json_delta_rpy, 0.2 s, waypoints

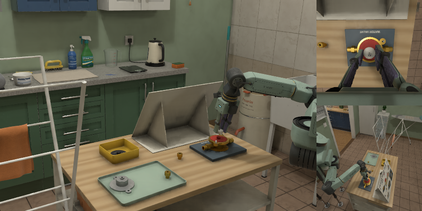R 617 -188 111, 24 -11 -97, -43 -90 0, 31. Base. Camera 95 1178 681, 50 -81 -31, -85 -53 3

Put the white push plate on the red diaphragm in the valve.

{"arm": {"position": {"x": -0.6, "y": -2.8, "z": -14.0}, "rotation": {"roll": -0.6, "pitch": 0.0, "yaw": -0.2}, "grip": 0.23}, "base": {"forward": 0.1, "left": -0.1, "turn_left": 0.0}}
